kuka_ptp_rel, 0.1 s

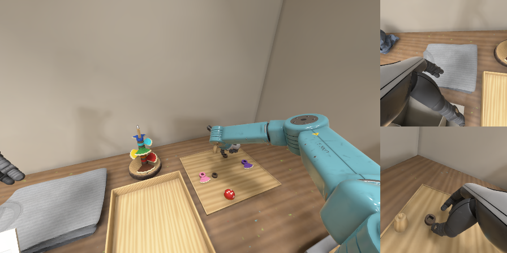R joints 101 61 -114 81 52 -83 150, 549 -568 50, 34 -16 -93, -37 -93 3, 22, tips 15 21 124, 15 73 125, 6 44 74. L joints 95 20 -47 76 64 -115 76, 586 132 284, -31 -40 -86, -79 -40 47, 96, tips 15 12 123, 21 -106 124, 4 -106 125. Torso joints 230. Base. Head -36 28. Camera 175 -53 531, 72 -51 -47, -58 -81 0

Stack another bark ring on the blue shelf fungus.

R: PTP_REL {A1 0.12, A2 -1.67, A3 -2.11, A4 -2.68, A5 1.16, A6 2.15, A7 0.18}
R: GRIP(19.6)
R: SET_thumb({thumb_x 0.1, thumb_y 2.0, thumb_z 0.3})
R: SET_index({index_x 0.1, index_y -2.6, index_z 0.0})
L: PTP_REL {A1 0.17, A2 -0.05, A3 0.03, A4 -0.10, A5 0.03, A6 -0.08, A7 -0.02}
SET_torso({t1 -1.0})
